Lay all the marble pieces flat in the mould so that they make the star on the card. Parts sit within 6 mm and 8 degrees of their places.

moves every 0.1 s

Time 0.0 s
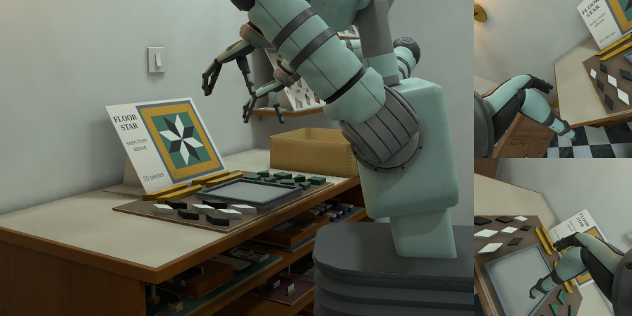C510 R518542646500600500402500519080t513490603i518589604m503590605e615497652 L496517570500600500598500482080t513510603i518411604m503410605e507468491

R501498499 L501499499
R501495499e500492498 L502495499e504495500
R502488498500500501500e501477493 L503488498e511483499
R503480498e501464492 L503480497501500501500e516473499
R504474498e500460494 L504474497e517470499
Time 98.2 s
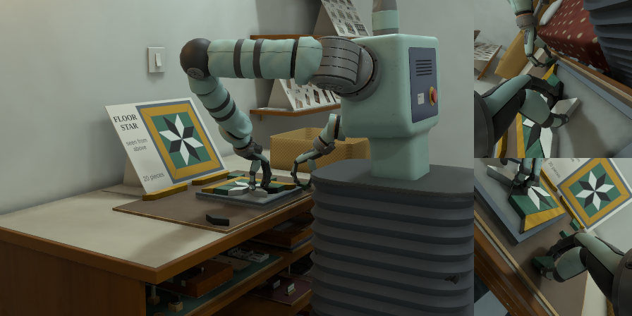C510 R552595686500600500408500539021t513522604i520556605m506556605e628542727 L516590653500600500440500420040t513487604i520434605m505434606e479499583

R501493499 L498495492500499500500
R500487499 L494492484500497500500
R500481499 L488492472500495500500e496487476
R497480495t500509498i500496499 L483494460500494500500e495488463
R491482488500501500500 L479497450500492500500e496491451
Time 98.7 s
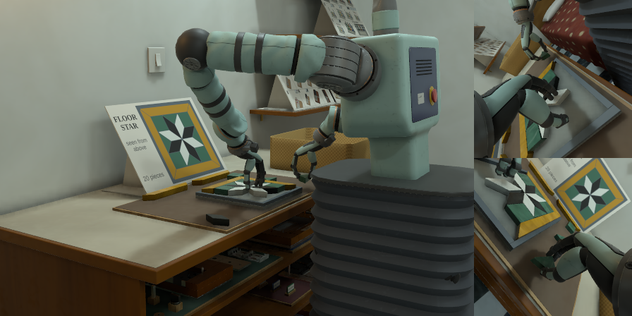C510 R551588685500600500408500539021t513522604i520556605m506556605e626540728 L510587641499600500445500416041t513488604i520434605m506434606e477494572

R482487478500503500500t500510498 L475499442500491500500e499495438
R473493467500505500500i499496499e452532480 L473499437500490499500e506502428
R465497459500506500500t501510498m499494498e443537468 L473500437499490499500
R461497454500506500500e441536456 L474499440499491500500
R463498454500506501500t501511497i499495499e446531452 L477502446500492500500
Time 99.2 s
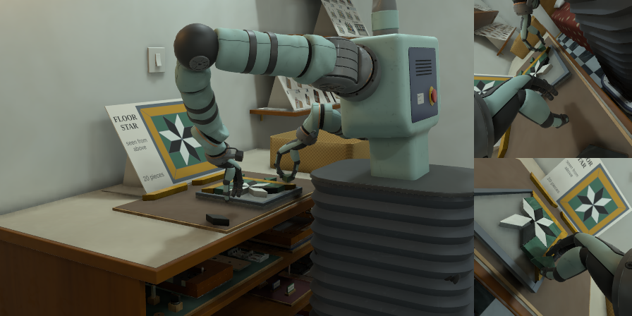C510 R535585667501600499412501548020t513523605i520556605m505556605e600557714 L495587608500600500462500408041t513488604i520434605m506434606e483494534

R466499459500506501500m500494498e455522454 L482504456500493500500
R474500469500505501500e468512463 L487505469499495500500
R485500481500503501500 L492504482499497500500
R493500491 L496503492
hold
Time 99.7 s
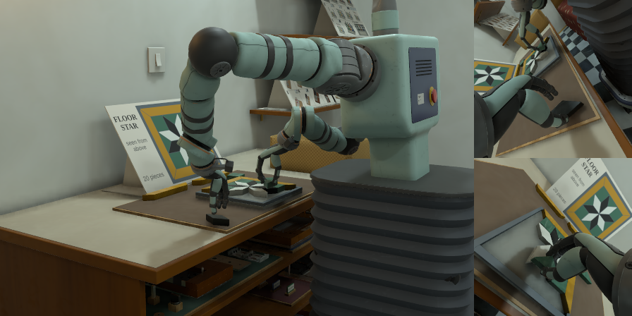C510 R522586652500600500416500554020t513523604i520556605m505556605e585564697 L488590593500600500469501405041t513488604i520434605m506434606e490496520

L501499500
hold
hold
hold
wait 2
R502499502 L502498502
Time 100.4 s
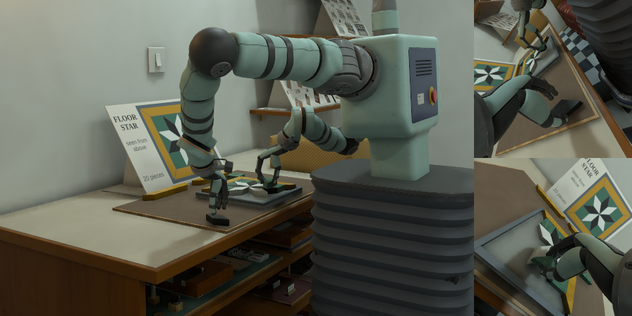C510 R522586652500600500416500554020t513523604i520556605m505556605e585564697 L488590593500600500469500405041t513488604i520434605m506434606e490496520

L502497503
hold
hold
R505499500500502500500 L501503500500499500500t500498500i500501500m500502500
R508500500 L501507501500498500500t500496500i499502500m500502499
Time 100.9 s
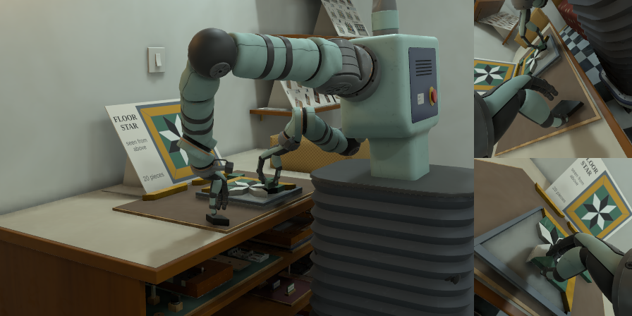C510 R524586652500600499417500555020t513523604i520556605m505556605e586564697 L488591593500600500470500404039t513487604i520435605m506435606e490496521

R506501500501501500500 L502508501t500492500i499504500m500504499
R503503501501501500500 L502507501t500498500i500501500m500501500
R501504501 L501506500t500502500m500499500
R500504500 L501504500
R499504500 L501502501m500499500
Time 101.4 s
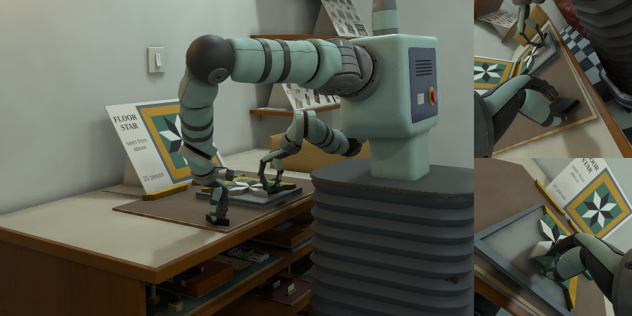C510 R524589652500600500417500556020t513523604i520556605m505556605e587565697 L488595594500600500471500404036t513485604i520436605m506436605e488499522

R498503501
R498500501 L501499500
R499499500
hold
hold
hold
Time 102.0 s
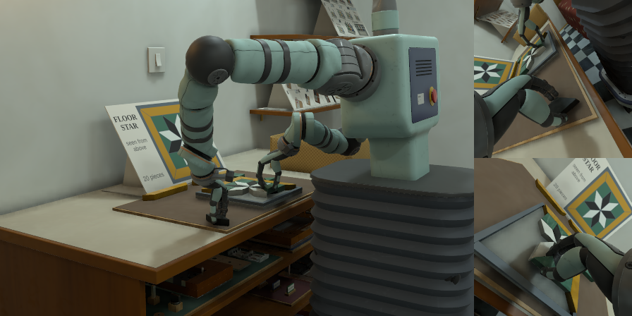C510 R523590652500600500417500556020t513523604i520556605m505556605e586564697 L488595594500600500471500404037t513486604i520436605m506436605e488500522

Rt500505499i499497499m500497499 Lt500495500i500505500m500505500
Rt500501500i500499500m500499500
Rt500499500i500501500m500501500 Lt500495500i500505500m500505500
Rt500499500i500502500m500502500 Lt500501500i500505500m500505500
Rt500498500i500503500m500503500 Lt500499500i500501500m499500500
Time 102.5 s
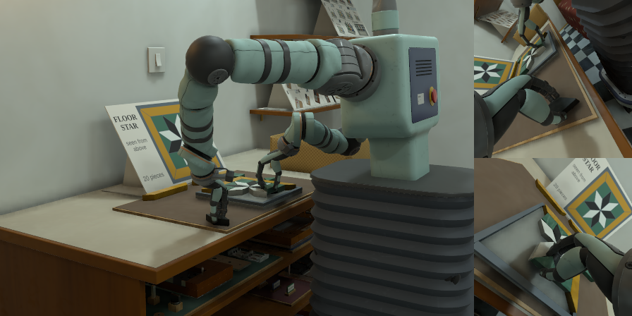C510 R523590653500600500417500556024t513521605i520558605m505558605e586564697 L488595594500600500471500404029t513483605i520442606m506442605e488500522

Rt500498500i500503500m500503500 Lt500495499i499502499m500501499
Rt500492500i500508500m500508500 Lt501489498i499503499m500502499
Rt500492500i500508500m500508500 Lt501488498i499504499m500504499
hold
Li500506499m500506499
hold
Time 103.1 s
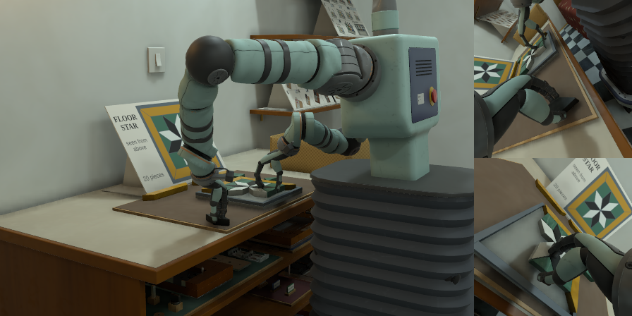C510 R523590652500600500417500556042t512512605i520567605m505567605e586564697 L488595594500600500471500404026t513481604i520442605m506441605e488500522

hold
R500497503 L502496503500501501500
R499494506 L504493506500503501500
R497492513500499500500e498490514 L507488515500508500500
R493492522500498500500 L510481526500514500500
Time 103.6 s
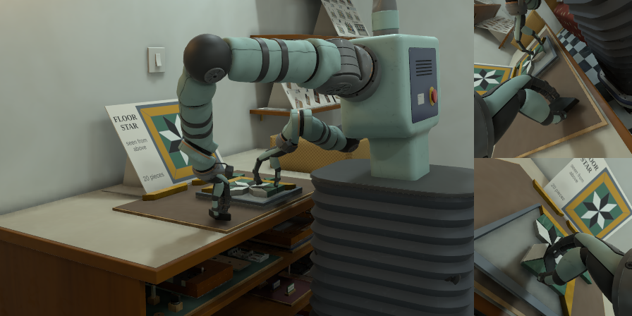C510 R521588657500600501417500555042t512512605i520567605m505567605e586562700 L490592598500600500462500407026t513481604i520442605m506442605e487499524

R489494533499497500500 L513479538500519500500
R486497543499497500500 L516481547499525500500e480501544
R483498551500496500500 L519487554499529500500e479507556
R480498557500496500500 L521493558500531500500e483516562
R479498559500496501500 L521496558501531500500e489518567
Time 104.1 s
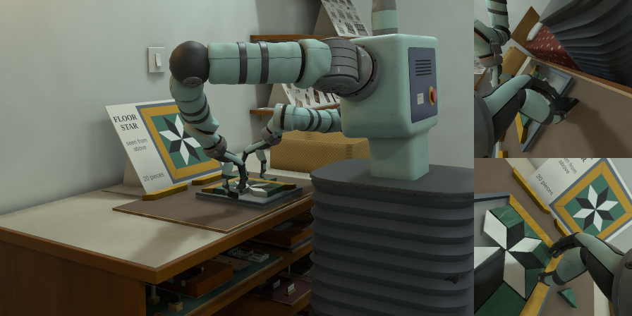C510 R511587683501600500413501549042t512512605i520567605m505567605e590549717 L499586627500600499421500439026t513481604i520442605m506442605e477502549

R479499559500495501500 L521497555501530500500e496517569
R480498557499495501500 L518498549501527501500e502515563
R482498553500496501500 L515499540501522501500
R485500545500497501500 L511499528500515500500
R488503535500498500500 L507499516500509500500
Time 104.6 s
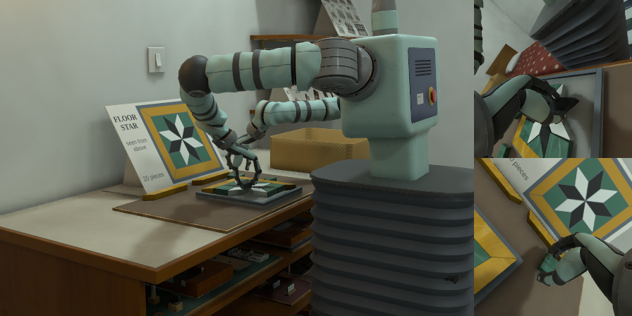C510 R501587712500600499409500542042t512512605i520567605m505567605e593539725 L507586649500600500403500476026t513481604i520442605m506442605e479509580

R491505524500498500500 L504499508501505501500
R494504514
R498502507
R500500502 L500499498
hold
hold
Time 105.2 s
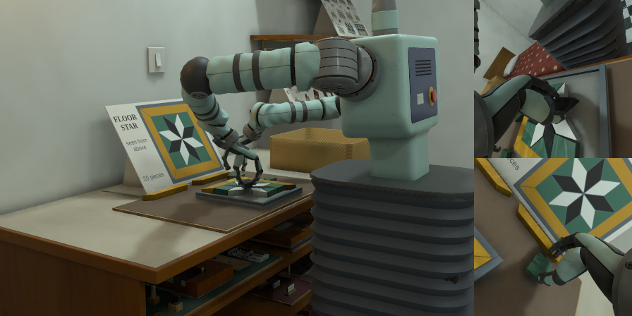C510 R498589719500600499409500541042t512512605i520567605m505567605e592538725 L507586650499600500402499479026t513481604i520442605m506442605e479510583

hold
hold
R500499498 L500499498
R500499497 L500499497
R500498497
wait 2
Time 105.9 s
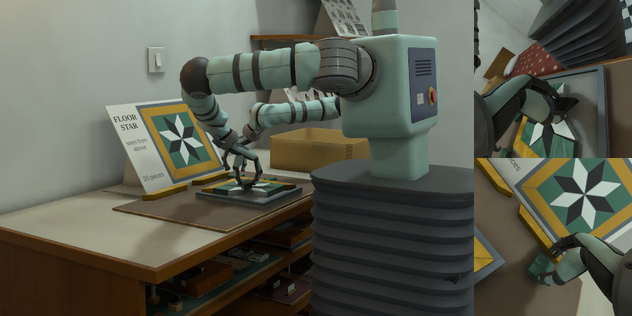C510 R498590718500600499409500541042t512512605i520567605m505567605e592538725 L507586650499600500402499479026t513481604i520442605m506442605e479510583

L501499498500501500500
L500500497500502500500
L500501498
L501501499
hold
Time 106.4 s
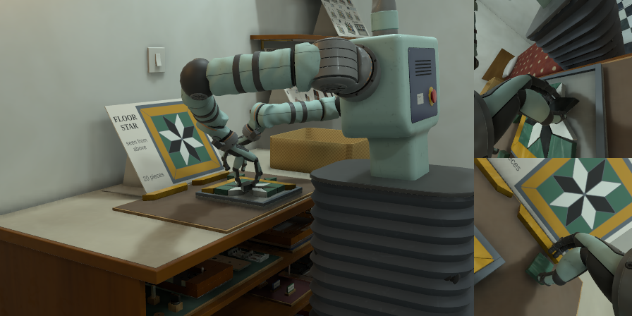C510 R498590718500600499409500541042t512512605i520567605m505567605e592538725 L507587649499600500402499481026t513481604i520442605m506442605e479511583

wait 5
L500499500
L500502500
L501505500
L502504502
L503502504
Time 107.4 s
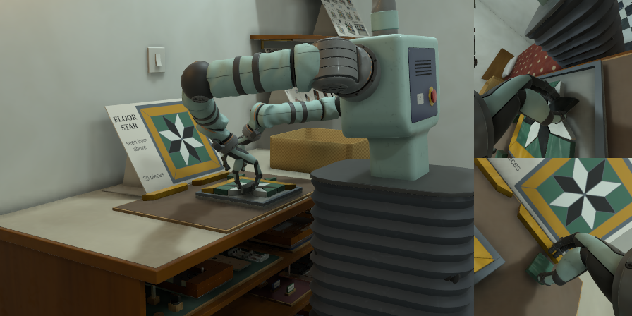C510 R498590718500600499409500541042t512512605i520567605m505567605e592538725 L507589650499600500402499481026t513481604i520442605m506442605e480513584

L503500504
L502499503
hold
hold
hold
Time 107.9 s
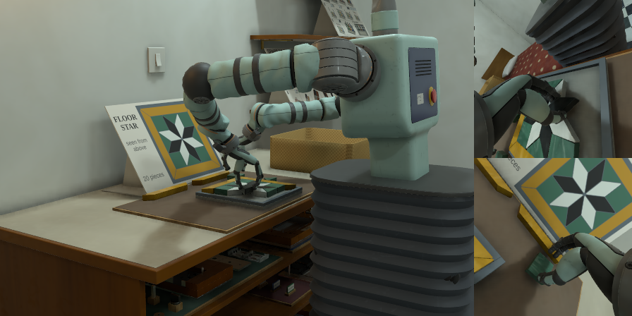C510 R498590718500600499409500541042t512512605i520567605m505567605e592538725 L507590652499600500402499481026t513481604i520442605m506442605e480513585

Rt500495500i500505500m501505500 L501499499t501494499i500502500m500503499
Rt500494500i500506500m501506500 Lt501500500i500501500m500501500
Lt500501500i500499500m500499500
Rm500502500 Lt499501500i500498500m500498500
Lt499502500i500497500m500497500
